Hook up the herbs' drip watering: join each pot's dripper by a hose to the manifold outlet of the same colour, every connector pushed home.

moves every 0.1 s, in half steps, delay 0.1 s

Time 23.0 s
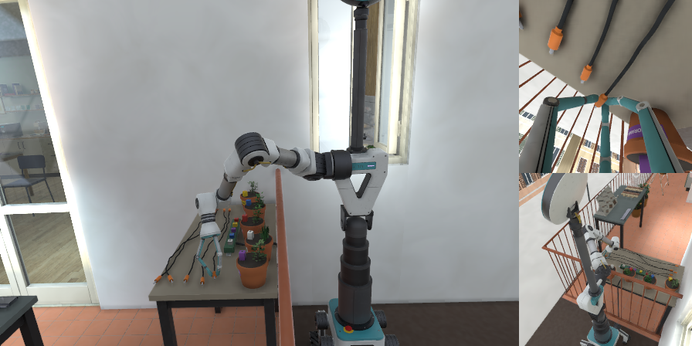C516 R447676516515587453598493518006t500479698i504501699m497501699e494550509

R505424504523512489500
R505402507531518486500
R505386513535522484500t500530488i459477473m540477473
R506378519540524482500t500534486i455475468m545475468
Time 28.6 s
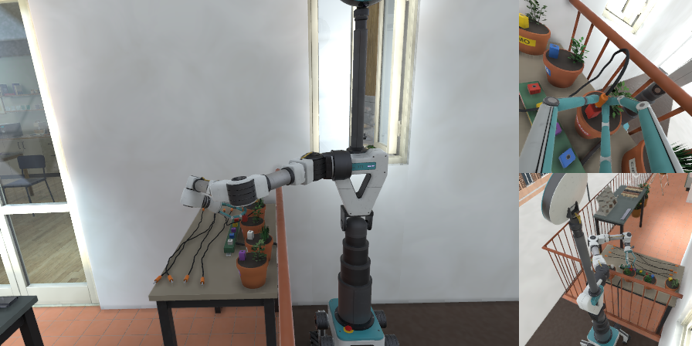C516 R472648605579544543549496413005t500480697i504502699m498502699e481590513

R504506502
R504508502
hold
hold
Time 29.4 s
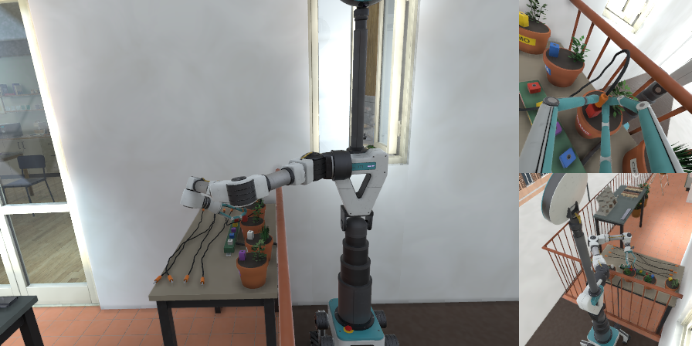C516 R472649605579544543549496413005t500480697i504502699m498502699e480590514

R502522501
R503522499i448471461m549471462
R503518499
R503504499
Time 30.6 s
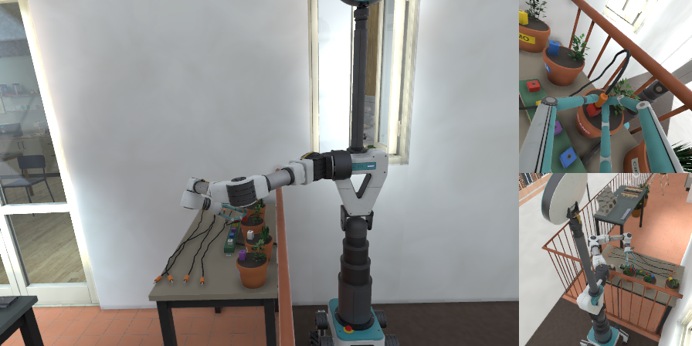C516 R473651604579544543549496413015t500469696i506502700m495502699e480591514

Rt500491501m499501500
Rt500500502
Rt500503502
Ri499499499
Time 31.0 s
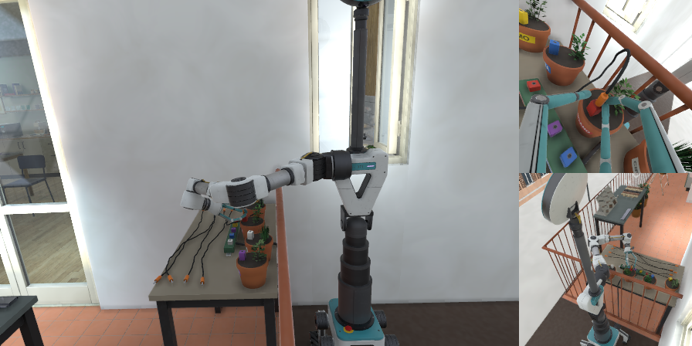C516 R472651604579544543549496413021t500463698i506504700m494503699e480591514

Rt500501501
Ri499500500
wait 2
R500494500
R497488496
R487478491
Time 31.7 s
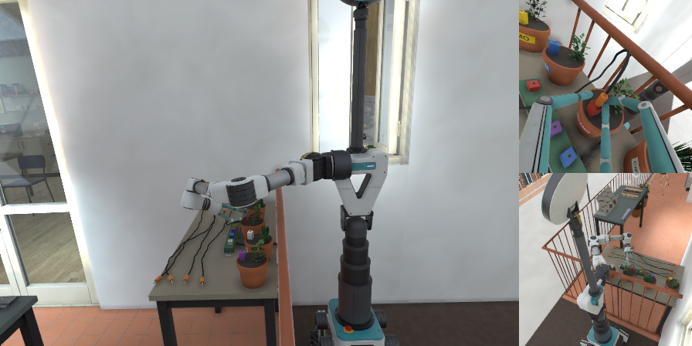C516 R472650604579544543549496413020t500464699i506504700m494503699e480591514

R475470488501500503500
R454458489500502509500
R437448491501504516500
R426440501504508524500
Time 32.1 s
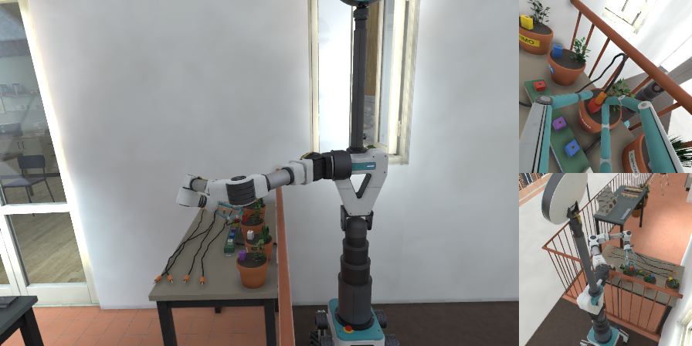C516 R466645602578547542549498413020t500464699i506504700m494503699e479589515

R425438512506512532500
R431442522508518538500
R439446528511522541500
R448450533510524543500
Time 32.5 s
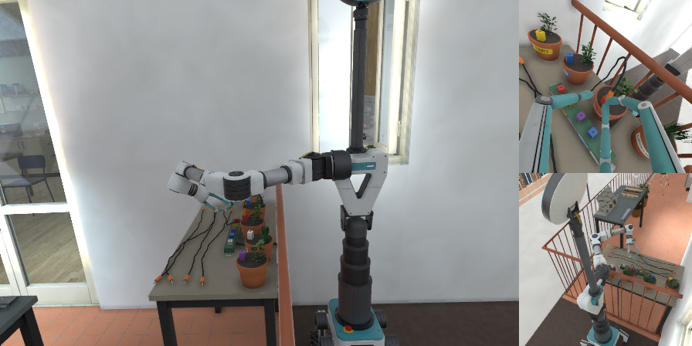C516 R453637604571559538540510409020t500464699i506504700m494503699e476586520

R453452537510526543500
R457456541510526543500
R459456547510528543500e474470548
R464460551510528543500e476458548
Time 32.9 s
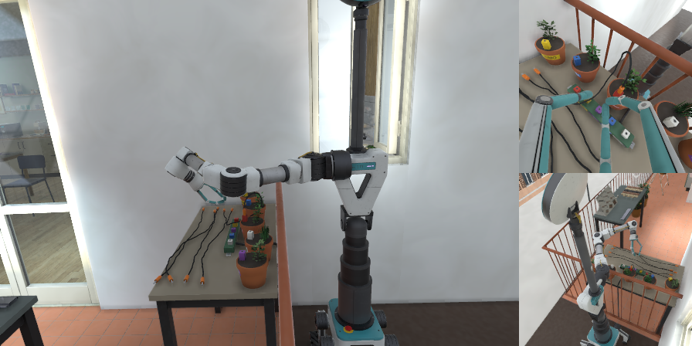C516 R445631609560573533523523406020t500464699i506504700m494503699e472583526

R467460557508530542500e476460553
R472464562508530542500
R475466565508530542500
R479470570508530542500
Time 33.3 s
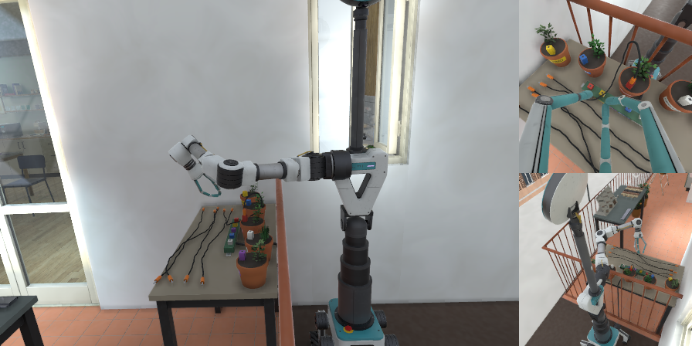C516 R438626618547584527501531405020t500464699i506504700m494503699e469577533

R482472573509532540500
R486476578507532539500
R490480580507532539500
R494484584505534540500
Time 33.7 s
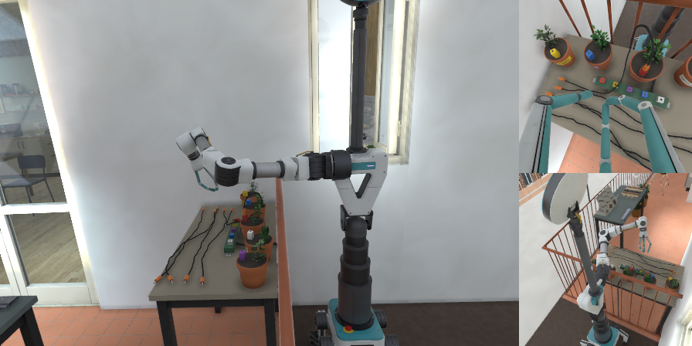C516 R434623629532592524477532408020t500464699i506504700m494503699e466577540

R498488586505534540500
R502492590506534538500
R505498589506534538500
R509502591507536537500
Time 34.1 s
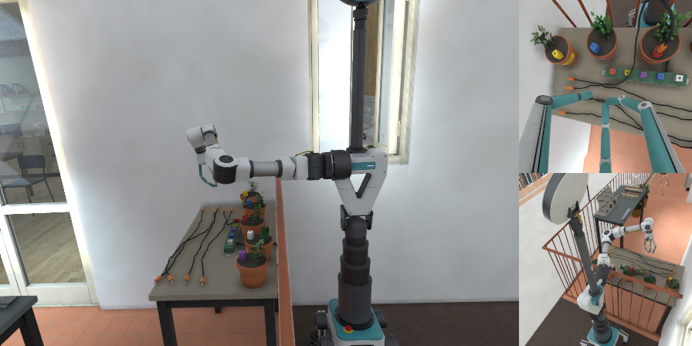C516 R433622643516596522454527415020t500464699i506504700m494504699e463577548

R512506593507538537500
R514512594505538536500
R516518595506538534500
R519524594506540534500
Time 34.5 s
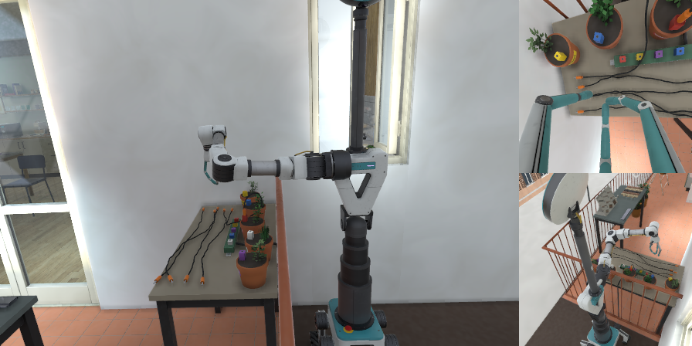C516 R433624658502597523433518428020t500464699i506504700m494503699e461578557

R520530595506540532500
R523536594507542530500
R525544595508542529500
R525552590508544529500
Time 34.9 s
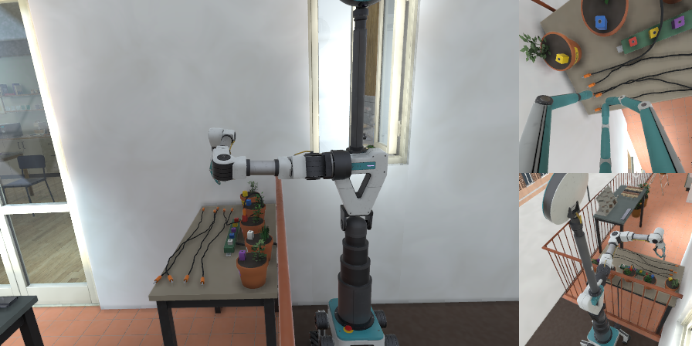C516 R435630673491596527416507446020t500464699i506504700m494503699e460580565

R525560586509544527500
R525570581510546525500
R523578576511546523500
R522588569514546522500
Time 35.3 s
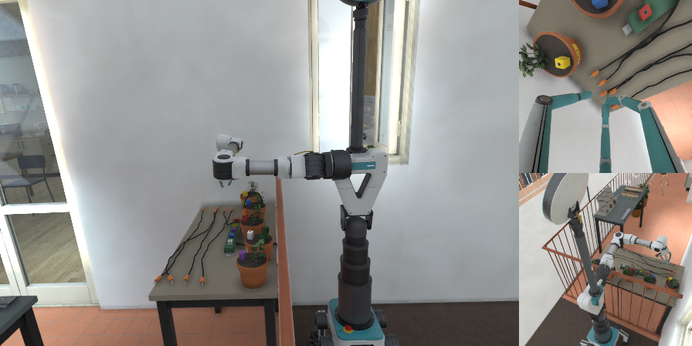C516 R438640687485593534405497468020t500464699i506504700m494503699e460581571

R521596562515546519500
R519606552515544514500
R517614542515542510500
R511616532514534503500
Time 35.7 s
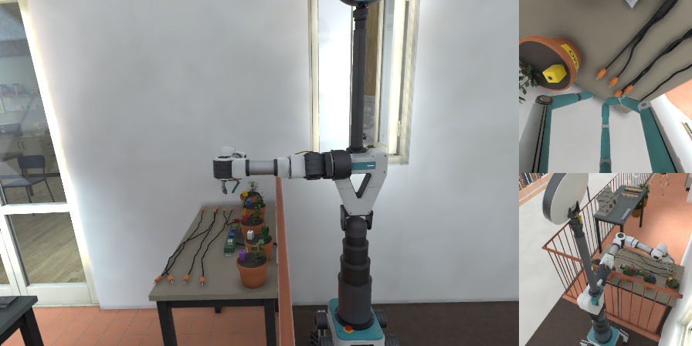C516 R441657697487589544401490492020t500464699i506504700m494503699e459583573

R509608522513526497500
R505586513508514493500
R503562508504508491500
R503536504
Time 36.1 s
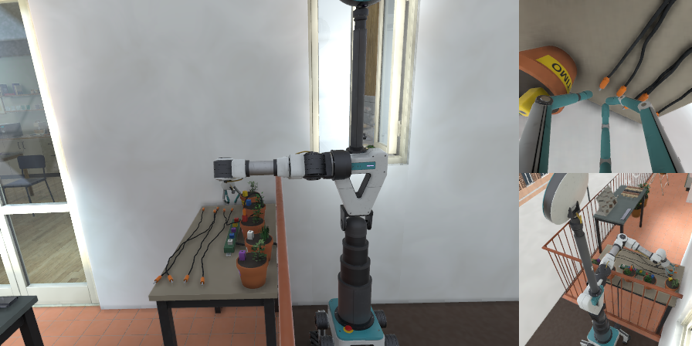C516 R442672701495587550400492502020t500464699i506504700m494503699e459585576

hold
hold
hold
hold
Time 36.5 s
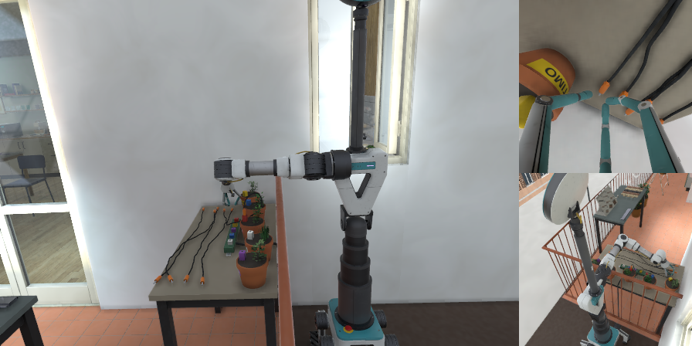C516 R442675701496586550400494503020t500464699i506504700m494503699e459585577

hold
hold
R504498497
R503498495
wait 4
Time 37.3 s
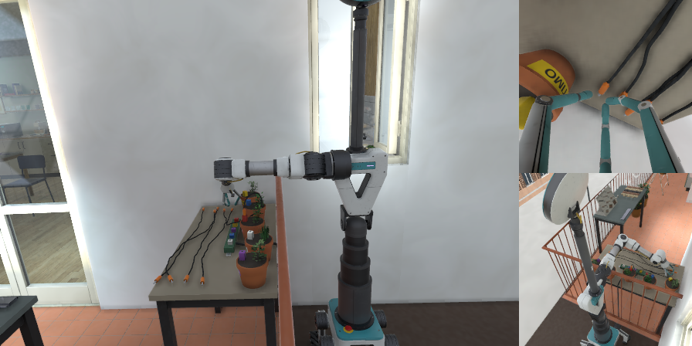C516 R442675700496586550400494503020t500464699i506504700m494503699e459585576

R502514501
R501530503
R500544504
R501546503
R502536501
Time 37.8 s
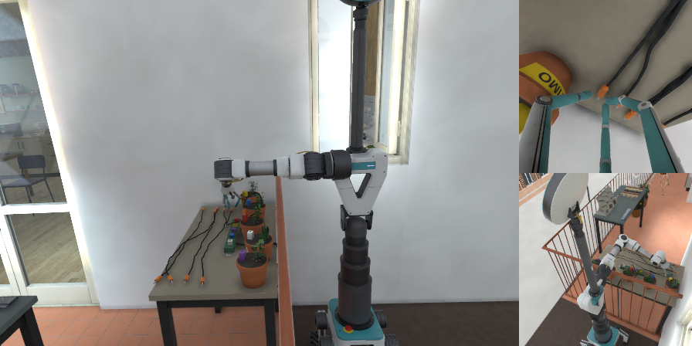C516 R442680701496586550400494503020t500464699i506504700m494503699e459586578

R504526500
R503514499
R503506499
hold
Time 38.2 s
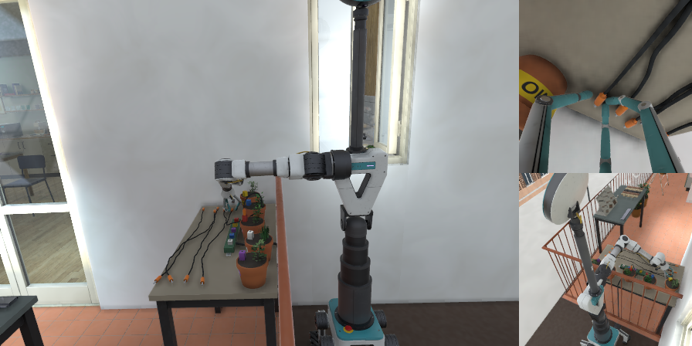C516 R442684701496586550400494503020t500464699i506504700m494503699e459587580

hold
R503500499t500502500i497498500m502499500
Rt500504500m504498500
Rt500504500
Rt500504500
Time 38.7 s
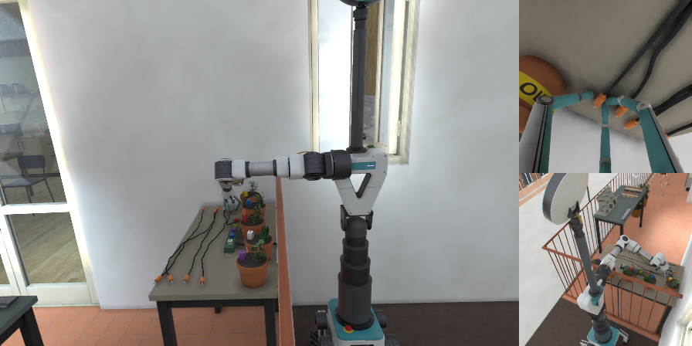C516 R442684701496586550400494503016t500468699i504502700m494502700e459587580

Rt500504500
R503498499t500504500
R503486499t500504500
R503470499t500504500
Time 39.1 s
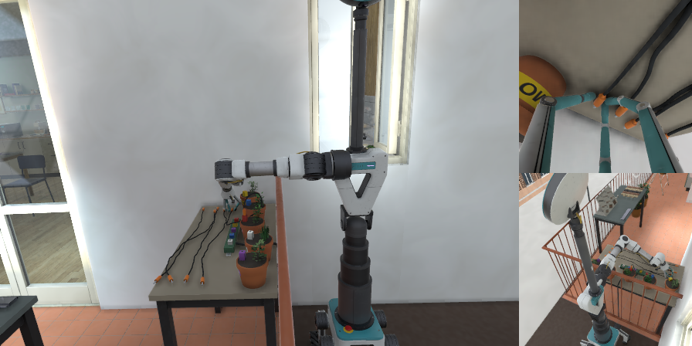C516 R442684701496586550400494503013t500473699i505502700m494502700e459587579

R503458499t500504500
R503454499t500504500
R504466500t500504500
R504478500t500504500
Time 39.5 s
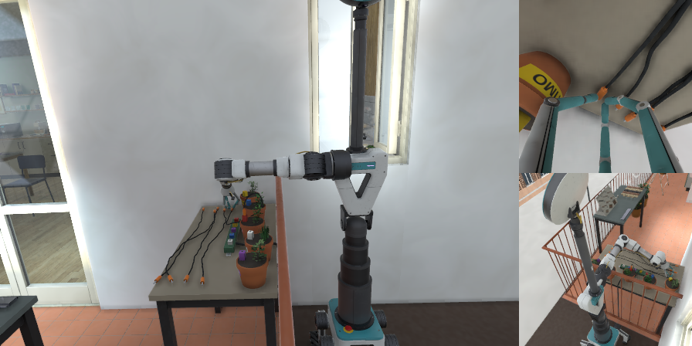C516 R442678701496586550400494503009t500478699i505502700m495502700e459586578

Rt500504500
Rt500504500
Rt500504500
Rt500504500
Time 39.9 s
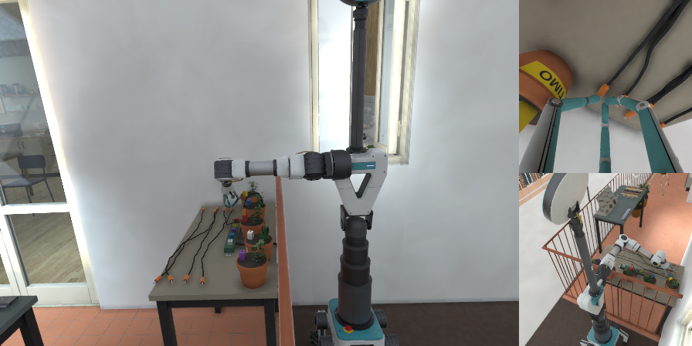C516 R442677701496586550400494503006t500483699i505502700m495502700e459586578

Rt500504500
Rt500504500
Rt500485500i501501499m500501499
hold
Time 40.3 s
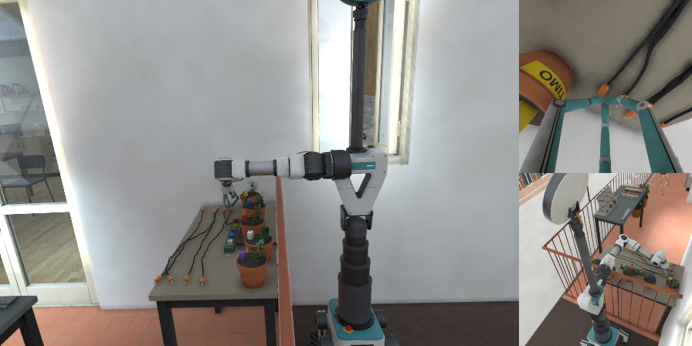C516 R442677701496586550400494503006t500484699i505502700m495502700e459586578

Rt500485500i500501499
hold
hold
hold
hold
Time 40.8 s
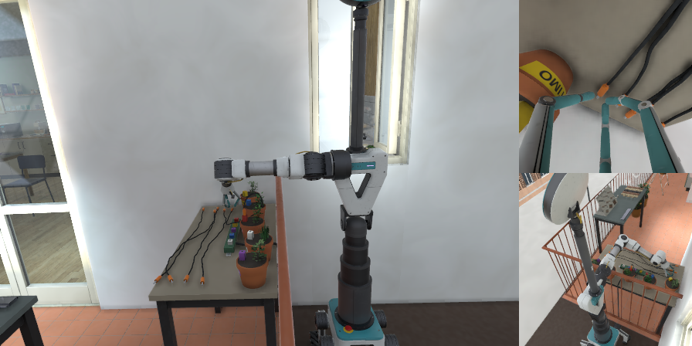C516 R442677701496586550400494503017t500469699i506503700m494503700e459586578

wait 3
R501510498500502500500
R501520498499504502500
R501532498499506502500
R500534500
R503528499
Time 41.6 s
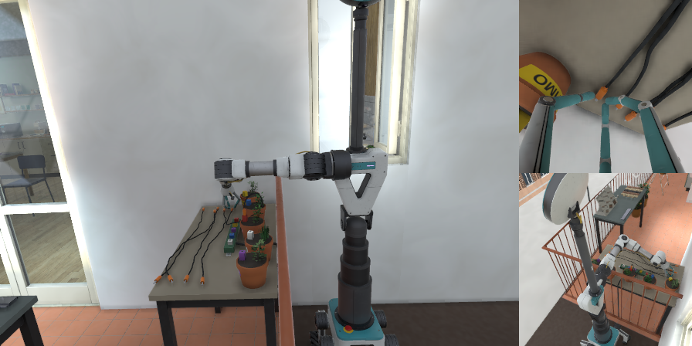C516 R442681701497587550400493505017t500469699i506503700m494503700e459587579

R503522499
hold
hold
hold
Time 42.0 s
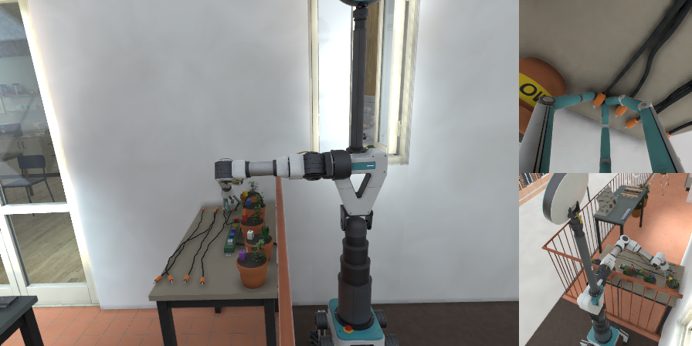C516 R442684701497587550400493506017t500469699i506503699m494503700e459587580

hold
Rt500500501
Rt500504500i496498500m504498500
Rt500505500
Rt500506500
R503500499t500505500
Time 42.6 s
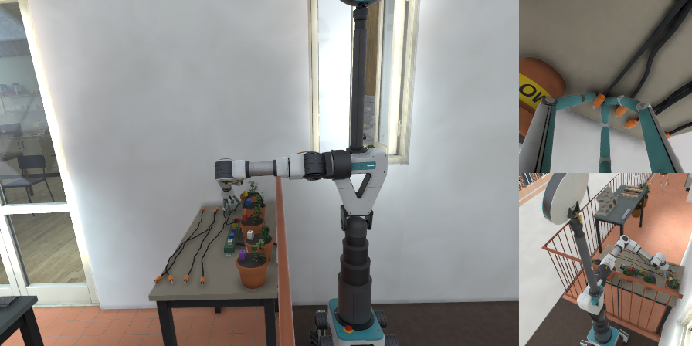C516 R442684701497587550400493506012t500474699i504502700m495502701e459587580

Rt500505500
Rt500507498i490495496m512495495
R501492498t500523491i470483483m531483482
R501478498t500538483i453474467m548473466
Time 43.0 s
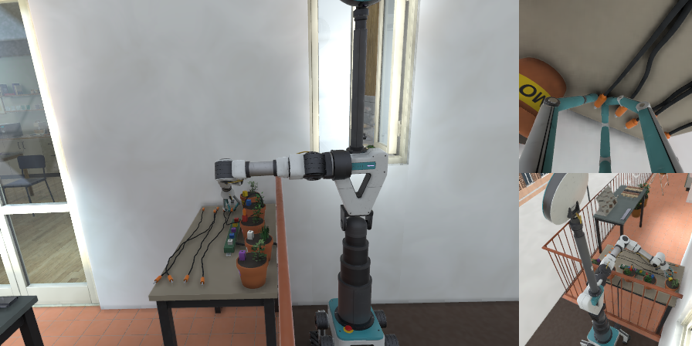C516 R442684701497587550400493506008t500478698i504502700m496501700e459587580

R503462499t500533487i458476471m543476471
R503452499t500527490i462478475m539478475
R503458499
R504472500
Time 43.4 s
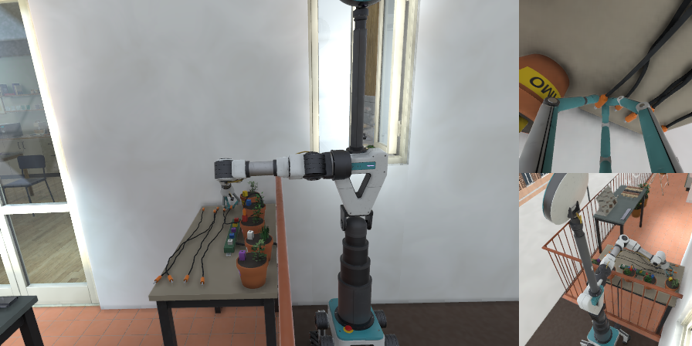C516 R442679701497587550400493506006t500480697i503502700m496502700e459586578

hold
hold
R503496499
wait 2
R501492498500496496500
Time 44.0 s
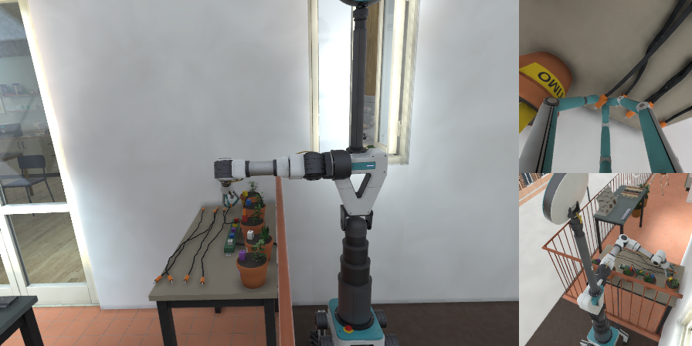C516 R442677701497587550400493506006t500480697i503502700m496502700e459586578

R499484497500494491500
R495472497501488485500
R491460496502482479500
R487446494502476470500
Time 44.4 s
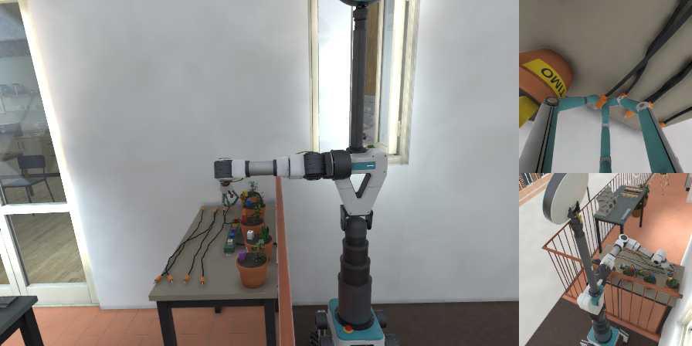C516 R441675701500587550400499502006t500480697i503502700m496502700e459585577

R486438493502472465500
R485432490499470462500
R484432488498468459500
R486432484498468459500
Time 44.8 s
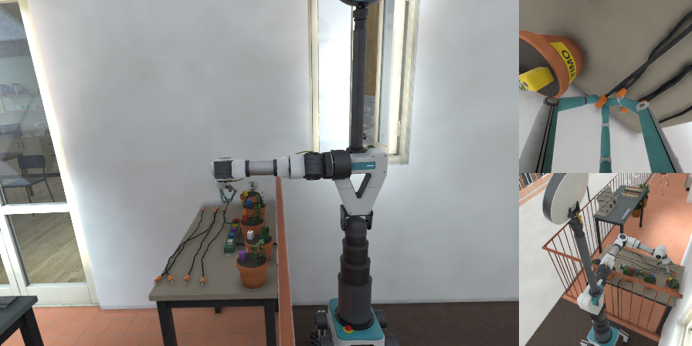C516 R439666700508586551402517487006t500480697i503502700m496502700e459584576

R485434481498468459500
R485434477495468460500
R484436474493470459500
R485438468492470458500
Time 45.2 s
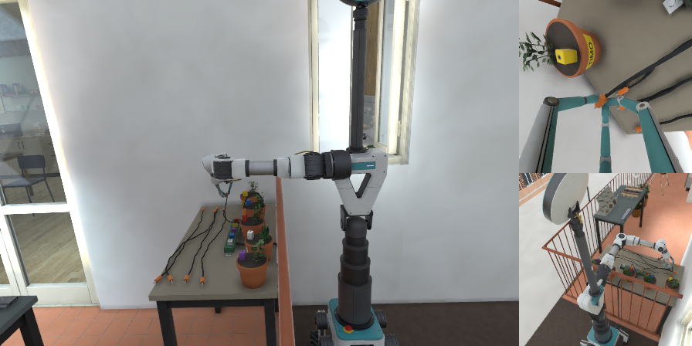C516 R437655697518583552413538469006t500480697i503502700m496502700e459583574

R486440464491470460500
R486442460491470460500
R487446458489470459500
R489448454489472459500
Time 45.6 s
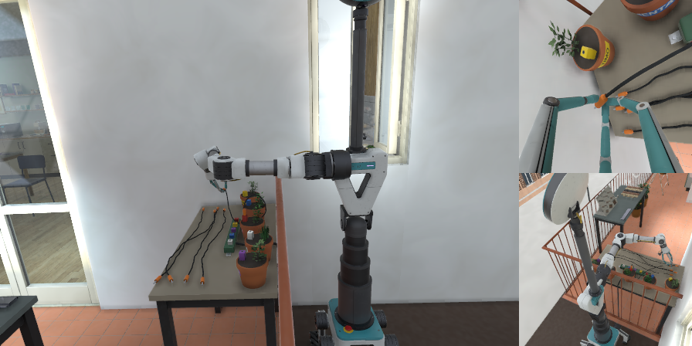C516 R435646691528581552430554454006t500480697i503502700m496502700e459582572

R491454451487472458500
R492458445485472459500
R493462441485472459500
R496468440482474460500
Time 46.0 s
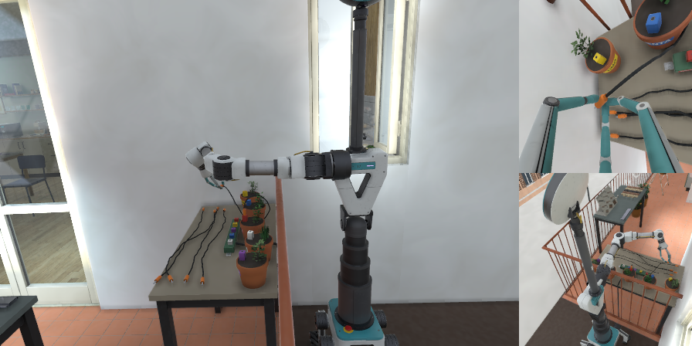C516 R433639684538577552452564440006t500480697i503502700m496502700e460581569

R500474437482474460500
R502480436482474460500
R504486433480474459500
R508494433479476461500
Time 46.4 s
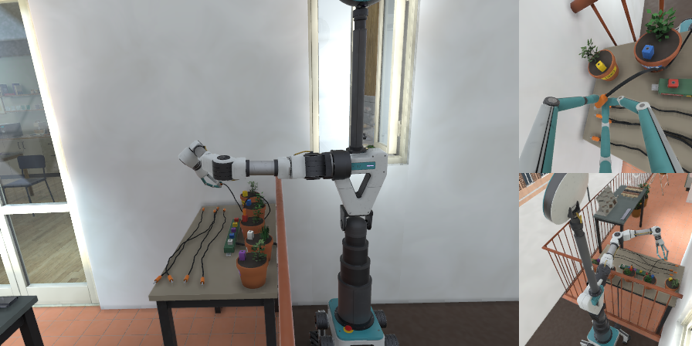C516 R433635674547572551476566428006t500480697i503502700m496502700e460580565

R510500434477476460500
R516506436476478459500
R517512437476478459500
R521518439475478461500
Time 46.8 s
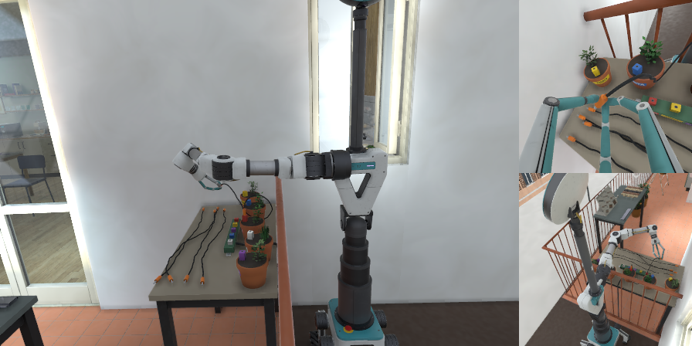C516 R435635663556567549500559419006t500480697i503502700m496502700e460579561

R524524443474478463500
R528528447472480462500
R530534452472480462500
R533538456470482461500
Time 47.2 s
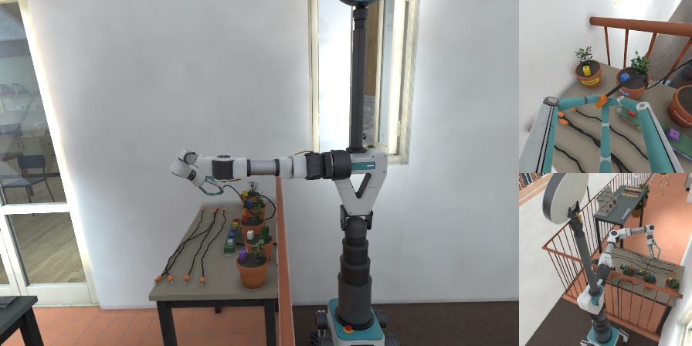C516 R439639654564561547522544413006t500480697i503502700m496502700e461578558

R536542460469482463500
R537544465469482463500
R539546470468482464500
R544550475468484464500
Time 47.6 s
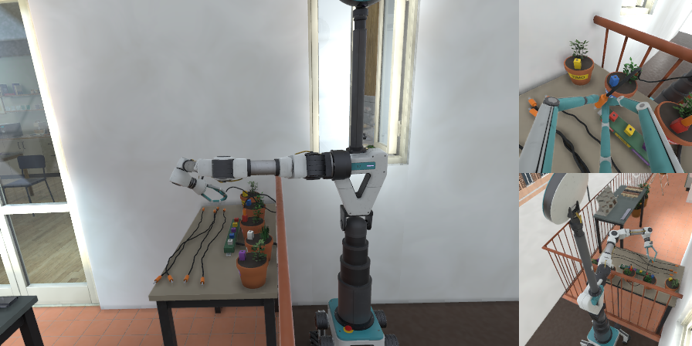C516 R445646647571554545538523411006t500480697i503502700m496502700e461578557

R546554478468486466500
R551558483472490471500
R549556486477492478500
R545548491486494484500
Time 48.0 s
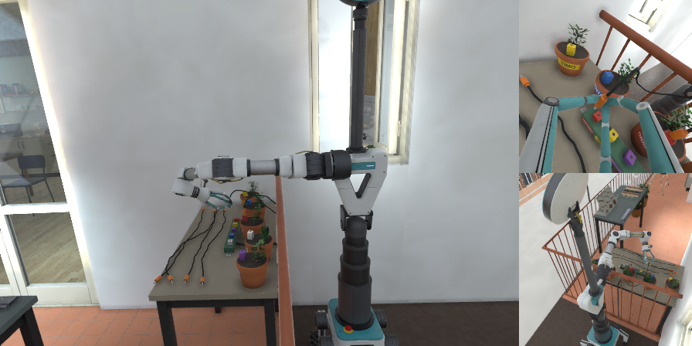C516 R452654644577548542547501412006t500480697i503502700m496502700e461579560

R535536493
R522522495
hold
hold
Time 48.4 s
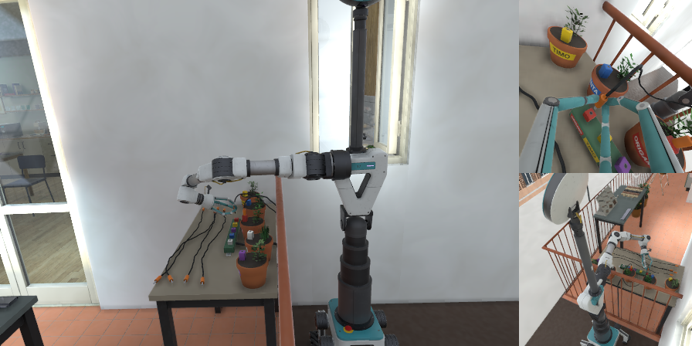C516 R457660643579546541549494413006t500480697i503502700m496502700e461580560

R504498500
hold
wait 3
R503498504
hold
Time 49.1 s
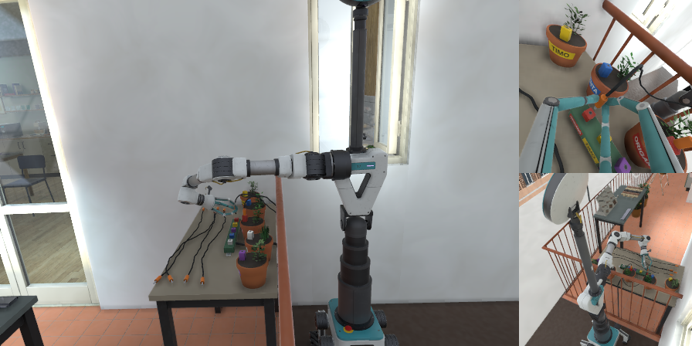C516 R457660642579546541549494413006t500480697i503502700m496502700e461580560

hold
hold
hold
R503506499
R501516498
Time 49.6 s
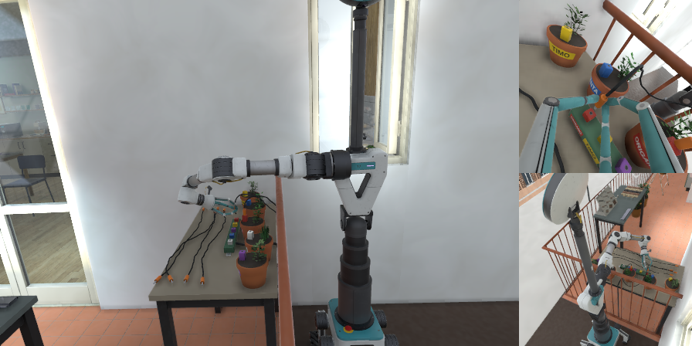C516 R457661643579546541549494413006t500480697i503502700m496502700e461580560

R501526498501500498500
R501528498
R504526500
R508520502
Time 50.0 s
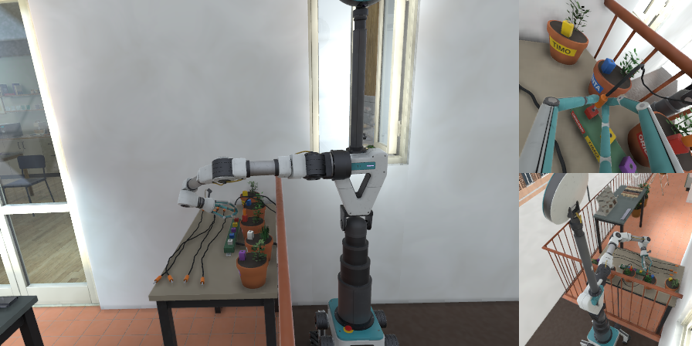C516 R457665642579545541549494413006t500480697i503502700m496502700e460582563

R508516502
R506514501
R504512500
R503512499
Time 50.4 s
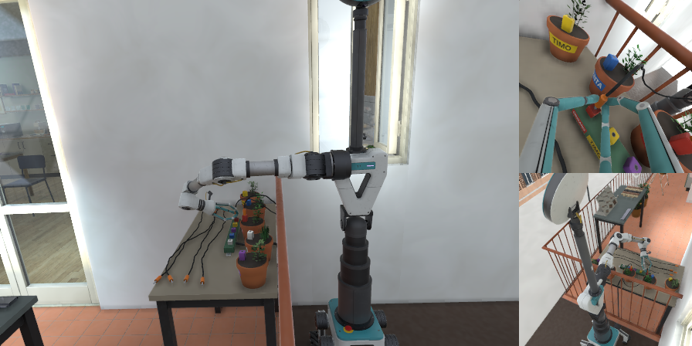C516 R458668643579545541549494413006t500480697i503502700m497502699e460583564

Rt500529489i459476473m541476473
Rt500533487i455474468m545474468
Rt500537484i451471463m550471463
Rt500539483i449470461m551470461
